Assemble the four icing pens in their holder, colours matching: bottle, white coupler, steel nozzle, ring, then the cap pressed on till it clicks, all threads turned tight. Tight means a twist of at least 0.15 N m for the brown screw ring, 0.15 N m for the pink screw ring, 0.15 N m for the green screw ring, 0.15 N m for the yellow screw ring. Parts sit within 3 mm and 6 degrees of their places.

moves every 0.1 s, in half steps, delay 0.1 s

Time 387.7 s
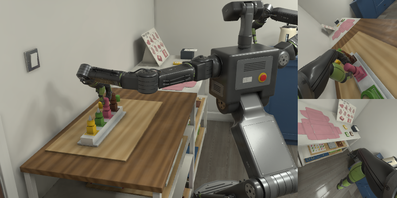C521 R653594733501600501466500594096t515488623i521606624m504606625r487607622l472604602e726562673 L440638612503599512460512409023t515473624i524435625m506436625r490457556l478459551e494597560

L500510500
hold
hold
hold
L500500500
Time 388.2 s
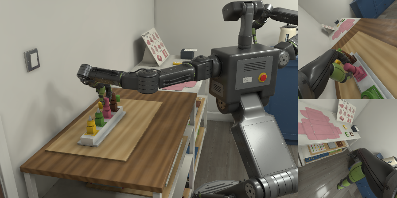C521 R653594733500600501466500594096t515488623i521606624m504606625r487607622l472604602e726562673 L440638612503599512460512409023t515473624i524435625m506436625r490457556l478459551e494597560

L500496500501500497500
L498500501
L498504501
hold
L502504499
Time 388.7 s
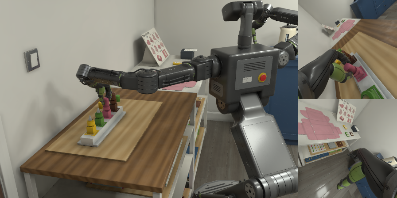C521 R653594733501600501466500594096t515488623i521606624m504606625r487607622l472604602e726563673 L440638612504599513460513409023t515473624i524435625m506436625r490457556l478459551e493597560

hold
L503502501
L503498505t499491498i499506498m500505498
L503498505
hold
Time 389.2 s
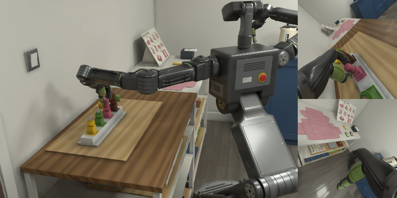C521 R653594733501600501466500594096t515488623i521606624m504606625r487607622l472604602e726562673 L440638612504599513460513409023t515474624i524435625m506436625r490457556l478459551e494597560

L501498504i499505499
hold
L499498503
L498498501
hold
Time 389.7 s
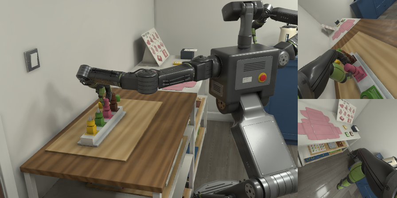C521 R653594733501600501466500594096t515488623i521606624m504606625r487607622l472604602e726562673 L440638612504599513460513409023t514474624i524435625m506436625r490457556l478459551e493597560

L500498500
L502498499
L503500501
L503502505
L502504503
